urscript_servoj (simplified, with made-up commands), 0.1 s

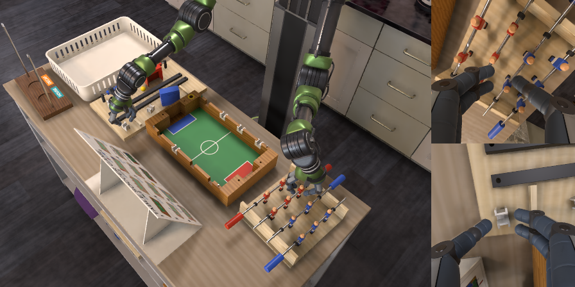R joints -6 39 45 -16 -47 -168, 741 -196 933, -4 -15 -99, -100 4 3, 29, tips 0 -24 145, 12 23 146, -12 23 147. L joints 28 28 78 -36 -103 -104, 537 523 1021, -1 -10 -99, -41 91 -9, 23, tips 0 21 145, 12 -20 147, -12 -20 147. Torso joints 763. Base. Camera 1176 781 2056, -43 -44 -78, -72 69 1
right: servoj([-0.1001, 0.6728, 0.7800, -0.2773, -0.8170, -2.9334])
right: rq_move(196)
right: set_thumb([0.000, -0.024, 0.145])
right: set_index([0.012, 0.023, 0.146])
right: set_middle([-0.012, 0.023, 0.147])
left: servoj([0.4934, 0.4885, 1.3657, -0.6281, -1.7961, -1.8198])
left: rq_move(208)
left: set_thumb([0.000, 0.021, 0.145])
left: set_index([0.012, -0.020, 0.147])
left: set_middle([-0.012, -0.020, 0.147])
set_torso([0.763])
set_base([0.000, 0.000, 0.0000])

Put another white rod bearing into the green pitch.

right: servoj([-0.1020, 0.7046, 0.6585, -0.3051, -0.7299, -2.8932])
right: rq_move(197)
right: set_index([0.012, 0.022, 0.146])
right: set_middle([-0.012, 0.022, 0.147])
left: rq_move(207)
left: set_thumb([0.000, 0.021, 0.146])
